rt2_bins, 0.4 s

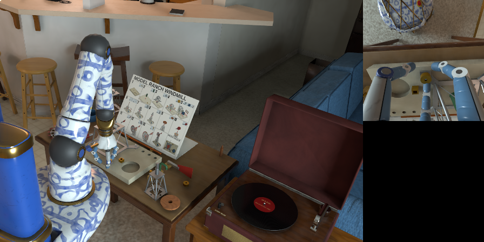R 368 65 58, 0 1 -100, 73 69 1, 46, tips 0 -27 146, 24 14 146, -28 26 148. Base. Camera -656 -641 1009, 81 30 -51, 39 -92 8

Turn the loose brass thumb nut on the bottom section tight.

0 150 119 129 128 128 128 189 128 128 128 128 128 128 128 127 128 128 128 128
